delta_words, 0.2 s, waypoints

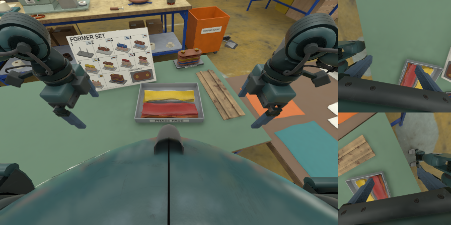R 249 320 240, 1 100 1, 0 1 -100, 110. L -251 318 238, 0 100 1, 0 -1 100, 110. Base. Head 0 55. Camera 1421, 0 82 57, 100 0 0

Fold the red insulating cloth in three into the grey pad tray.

done
